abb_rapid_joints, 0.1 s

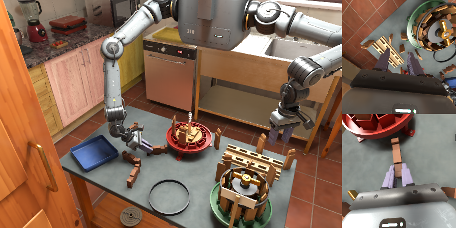R joints 66 22 -136 60 -19 47 -162, 379 -143 842, -44 56 -71, 79 61 -1, 19. L joints 43 83 -54 123 -84 -9 -8, 330 420 1101, 0 0 -100, 71 -71 0, 48. Torso joints 774. Base. Camera 1162 419 1731, -71 -40 -58, -49 87 0
T_ROB_R: MoveAbsJ [66.0,21.9,-136.3,59.9,-19.2,47.1,-162.1], vmax, fine, tool0;
T_ROB_R: g_MoveTo 19.0;
T_ROB_L: MoveAbsJ [43.2,83.5,-53.8,122.5,-83.6,-9.5,-8.3], vmax, fine, tool0;
T_ROB_L: g_MoveTo 48.0;
Set_torso [773.6];
Set_base [0.0,0.0,0.0];

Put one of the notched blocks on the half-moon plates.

T_ROB_R: MoveAbsJ [67.0,22.3,-136.5,60.5,-19.5,47.5,-162.1], vmax, fine, tool0;
T_ROB_R: g_MoveTo 0.0;
